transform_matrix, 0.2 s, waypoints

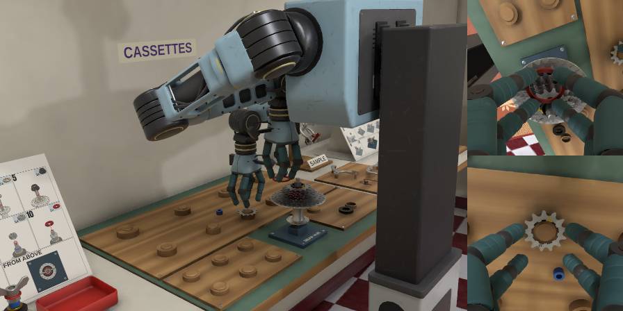R 405 -59 57, 0 0 -100, -10 99 0, 38, tips 18 -27 131, 19 27 131, -19 27 131, -19 -27 131. L 242 -5 175, 0 1 -100, 94 -33 0, 14, tips 20 15 130, 19 -15 131, -19 -14 131, -19 15 131. Base. Camera -427 887 530, 66 -71 -27, -74 -67 -4
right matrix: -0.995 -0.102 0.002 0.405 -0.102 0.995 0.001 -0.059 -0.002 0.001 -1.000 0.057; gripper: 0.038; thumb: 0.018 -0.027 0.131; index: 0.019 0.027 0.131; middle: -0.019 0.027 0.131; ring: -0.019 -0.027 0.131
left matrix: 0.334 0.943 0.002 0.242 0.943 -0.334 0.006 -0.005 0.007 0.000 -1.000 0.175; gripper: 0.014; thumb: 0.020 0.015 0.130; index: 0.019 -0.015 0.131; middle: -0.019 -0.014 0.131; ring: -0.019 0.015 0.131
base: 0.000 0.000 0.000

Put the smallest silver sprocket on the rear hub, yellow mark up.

right matrix: -0.995 -0.102 0.003 0.404 -0.102 0.995 0.003 -0.059 -0.003 0.002 -1.000 0.057
left matrix: 0.336 0.942 0.001 0.235 0.942 -0.336 -0.004 -0.053 -0.004 0.002 -1.000 0.175; gripper: 0.000; thumb: 0.019 0.007 0.127; index: 0.019 -0.002 0.125; middle: -0.019 -0.001 0.125; ring: -0.019 0.002 0.125
